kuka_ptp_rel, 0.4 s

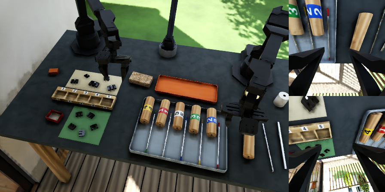R joints 46 9 99 -14 50 52, 415 -161 140, 40 14 -91, -4 99 13, 66. L joints 15 22 79 -2 76 16, 521 352 128, 8 2 -100, -1 100 2, 52. Camera 1032 135 833, -62 -16 -77, -26 96 1

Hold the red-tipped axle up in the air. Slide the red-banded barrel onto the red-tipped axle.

R: PTP_REL {A1 8.58, A2 11.01, A3 -11.88, A4 -8.65, A5 -0.64, A6 13.46}
L: PTP_REL {A1 0.47, A2 6.12, A3 -4.84, A4 -0.32, A5 -2.59, A6 0.76}
